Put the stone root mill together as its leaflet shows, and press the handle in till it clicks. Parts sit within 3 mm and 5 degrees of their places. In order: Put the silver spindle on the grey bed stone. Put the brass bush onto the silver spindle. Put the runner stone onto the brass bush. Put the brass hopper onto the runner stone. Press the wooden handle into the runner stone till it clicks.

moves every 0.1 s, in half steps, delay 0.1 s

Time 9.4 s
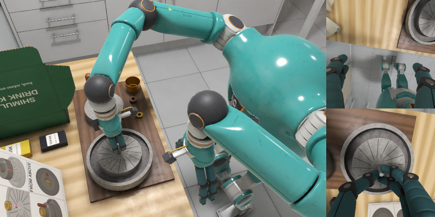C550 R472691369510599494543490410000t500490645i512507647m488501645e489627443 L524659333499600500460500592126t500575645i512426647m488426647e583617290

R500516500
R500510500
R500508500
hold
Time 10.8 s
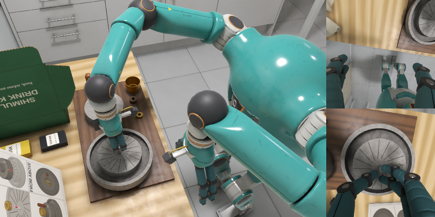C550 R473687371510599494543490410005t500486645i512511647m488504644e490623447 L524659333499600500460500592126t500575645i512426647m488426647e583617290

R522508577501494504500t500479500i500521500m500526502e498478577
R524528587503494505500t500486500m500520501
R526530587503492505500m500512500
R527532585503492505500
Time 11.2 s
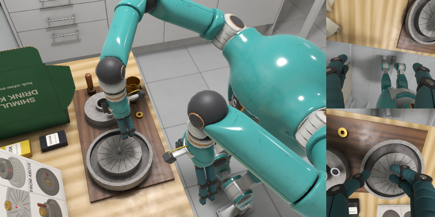C550 R477688385507600496547493412044t500468645i512529647m488527647e489620460 L524659333499600500460500592126t500575645i512426647m488426647e583617290

R525532585503492505500
R525532585503494505500m500501500
R525534585503494505500
R521538572504494503500
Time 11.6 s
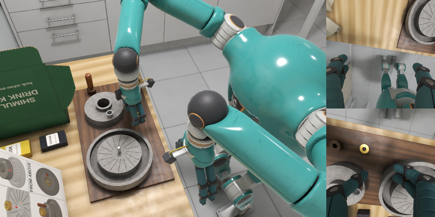C550 R483696407502600498552497415050t500466645i512533647m488532646e491621482 L524659333499600500460500592126t500575645i512426647m488426647e583617290

R517542556504496503500
R509538530
R504530511500498500500
R501518504
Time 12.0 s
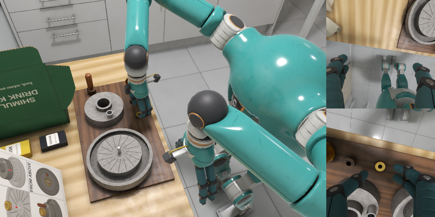C550 R486704417500600499554499416050t500466645i512533647m488532646e492625489 L524659333499600500460500592126t500575645i512426647m488426647e583617290

hold
hold
hold
R498506500t500505500i500495500m500495500e501494494
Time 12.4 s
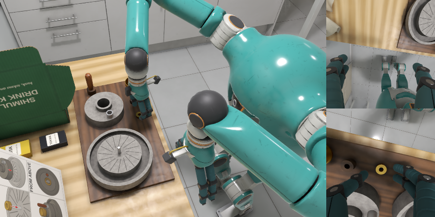C550 R486706417501600499555499416050t500466645i512533647m488532646e492625489 L524659333499600500460500592126t500575645i512426647m488426647e583617290

R498514500
R500518498t500505500i500495500m500495500
R500522500t500505500i500494500m500495500
R500518500t500505500i500494500m500495500
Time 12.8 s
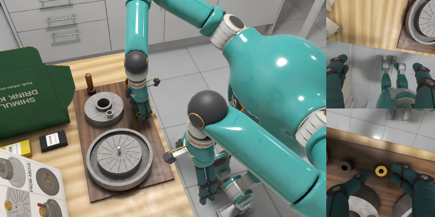C550 R486709417501600499555499416040t500471646i512528647m488528646e491625488 L524659333499600500460500592126t500575645i512426647m488426647e583617290

R500514500t500505500i500494500m500495500
Rt500505500i500494500m500495500
Rt500505500i500494500m500495500
Rt500505500i500494500m500495500
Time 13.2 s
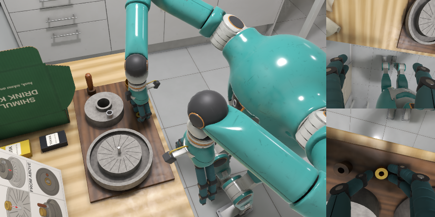C550 R486711417501600499555499416028t500477646i512521647m488522646e491626487 L524659333499600500460500592126t500575645i512426647m488426647e583617290

Rt500505500i500494500m500495500
Rt500505500i500494500m500495500
Rt500501500i500497500m500495500
R500502500t500502499i500498499m500499500
Rt500505498i500496498m500498499
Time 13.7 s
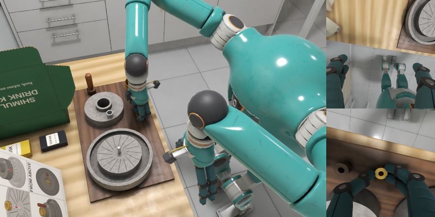C550 R486711417500600499555499416019t500480646i512516647m488517647e491626487 L524659333499600500460500592126t500575645i512426647m488426647e583617290

R500500500t500509497i500493497m500496498
R500486500t500510496m500494497
R499468494i500493498m500494498
R492452472t500509497
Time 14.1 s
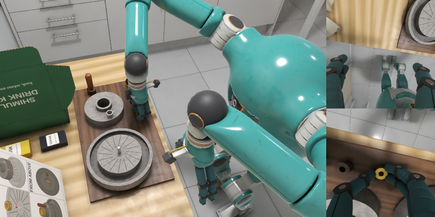C550 R486708416500600499555499416017t500482645i512516647m488516646e491625487 L524659333499600500460500592126t500575645i512426647m488426647e583617290

R486446449
R479450428i500492497
R475458415
R475462407
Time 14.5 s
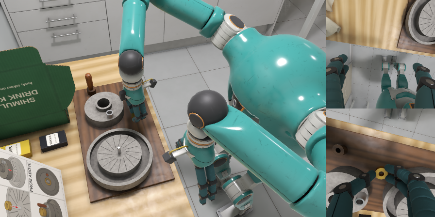C550 R482697402501600499555499416017t500482645i512516647m488517646e490621475 L524659333499600500460500592126t500575645i512426647m488426647e583617290

R475462407e499486407
R475464407
R475462407
R477466415
